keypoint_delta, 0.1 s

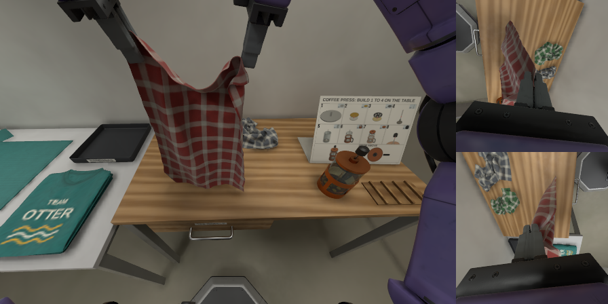R 41 83 343, -15 96 25, 3 26 -97, 2. L -176 70 333, 7 93 37, -3 -37 93, 6. Base. Head 0 45. Camera 1403, 0 71 71, 100 0 0

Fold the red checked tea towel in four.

R500500500500501495500499504 L500500500500502494499498506 B500500500 E501500
